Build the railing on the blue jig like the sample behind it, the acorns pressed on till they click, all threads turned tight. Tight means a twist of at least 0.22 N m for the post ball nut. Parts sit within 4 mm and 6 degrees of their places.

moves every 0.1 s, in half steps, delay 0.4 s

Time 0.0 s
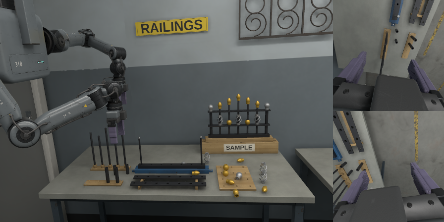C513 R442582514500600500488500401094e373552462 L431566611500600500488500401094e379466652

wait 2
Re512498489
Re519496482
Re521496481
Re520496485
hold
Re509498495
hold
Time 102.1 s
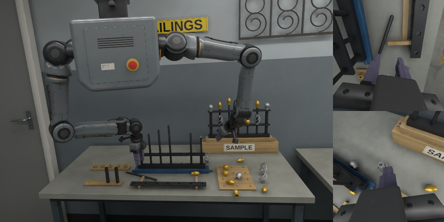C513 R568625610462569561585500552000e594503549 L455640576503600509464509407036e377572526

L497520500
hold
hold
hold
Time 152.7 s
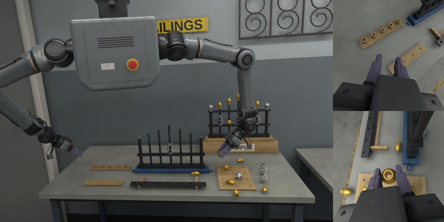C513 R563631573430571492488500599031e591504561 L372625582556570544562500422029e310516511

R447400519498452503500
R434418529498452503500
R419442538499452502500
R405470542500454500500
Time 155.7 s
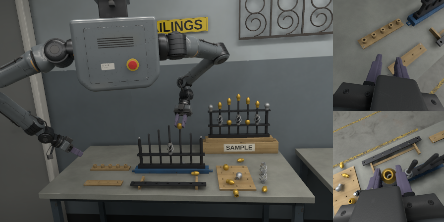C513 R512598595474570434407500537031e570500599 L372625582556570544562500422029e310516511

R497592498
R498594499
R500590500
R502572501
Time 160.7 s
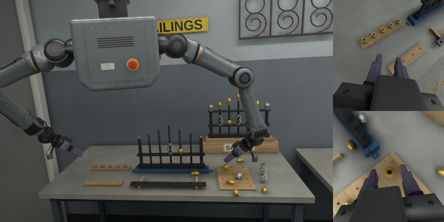C513 R578648588444571542560500580050e585527549 L372625582556570544562500422029e310516511

R496514505500500500507
R492530507
R487540507
R489544507
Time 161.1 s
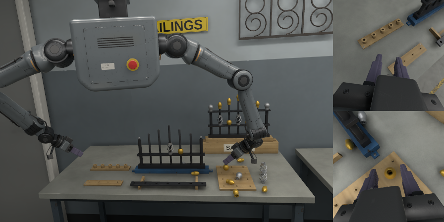C513 R577650588444571542560500580050e584529548 L372625582556570544562500422029e310516511

R492536507
R493524505
R498512503
hold
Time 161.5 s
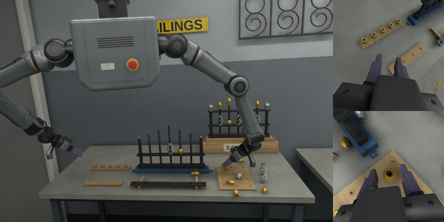C513 R576657589443571542560500580057e580536548 L372625582556570544562500422029e310516511

hold
hold
R500500500500500500460
R500500500500500500460
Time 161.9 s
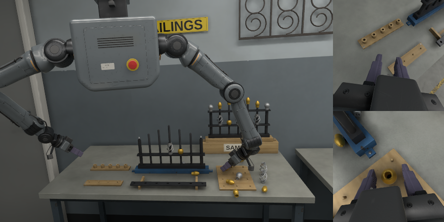C513 R575661590444571542560500580057e574543547 L372625582556570544562500422029e310516511

R500500500500500500460
hold
R500500500500500500460
R500500500500500500463
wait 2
R500492500
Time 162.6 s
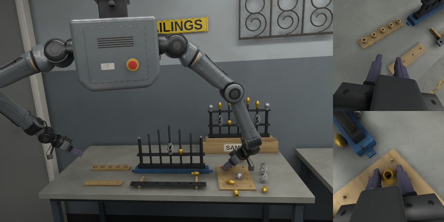C513 R575661590444571542560500580031e574543547 L372625582556570544562500422029e310516511

R500480500
R498458503500498500500
R489430504500494500500
R476408504500486500500
R466398501499472502500
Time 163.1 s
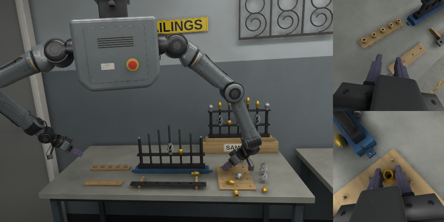C513 R574661590444571542560500580030e575542548 L372625582556570544562500422029e310516511

R457394499500460503500
R454394500500454503500
R453396498499452502500
R453396498499450502500
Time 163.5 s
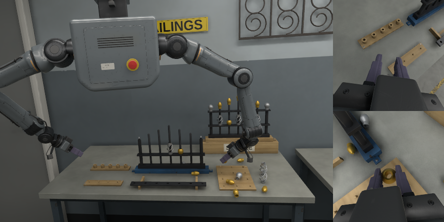C513 R573650590443571541558499582030e587523552 L372625582556570544562500422029e310516511

R454396500499450502500
R454398500499452502500
R450400501500452503500
R443404501500450503500
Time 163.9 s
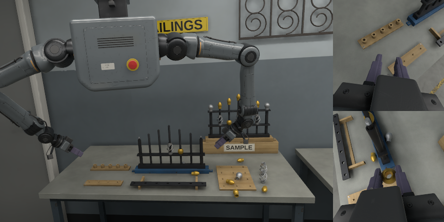C513 R562625590433571519528500596030e594499554 L372625582556570544562500422029e310516511

R433414503499450502500
R423426507499452502500
R411444509499452502500
R403466510499452502500
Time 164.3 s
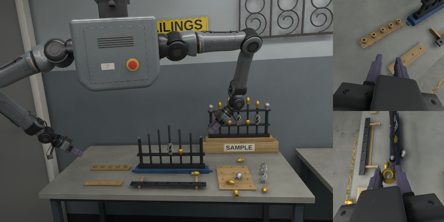C513 R552603590430571495492500600030e595486551 L372625582556570544562500422029e310516511

R396484512499452502500
R395494513500452500500e461586594
R395502513500452500500e445578605
R398508513500452500500e430560613
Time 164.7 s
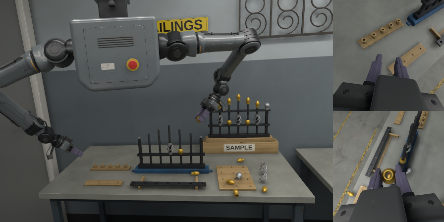C513 R536587591437571470457500590030e594488555 L372625582556570544562500422029e310516511

R396514512500454500500e417542618
R398518513500456500500e401524621
R405520514500464500500e400504610
R413522513500478500500e410498584
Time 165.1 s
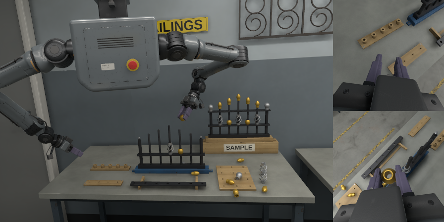C513 R513585593452571449427500569030e586506574 L372625582556570544562500422029e309516511

R437522509500488500500e435496553
R465522505e463498527
R488518503e488498508
R497508500
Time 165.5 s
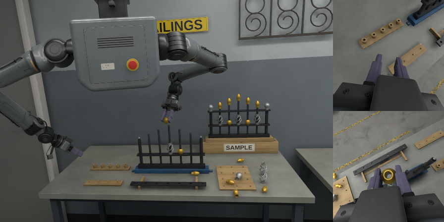C513 R491589596471571436409500542030e565512600 L372625582556570544562500422029e309516511

hold
hold
R500506503
R499514504e493498505
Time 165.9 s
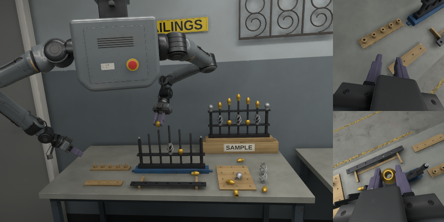C513 R482594597474571434407500537030e556512607 L372625582556570544562500422029e310516511

R499518502e491494508
R499518502e493494505
R500520500
R500524500
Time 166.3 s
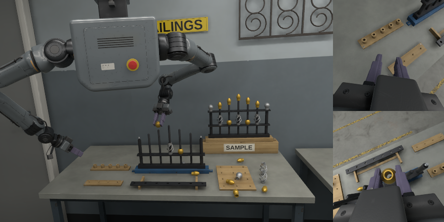C513 R482595597474571434407500537030e555512608 L372625582556570544562500422029e309516511

R501542498
R503562500
R501580498500500503500
R500592500
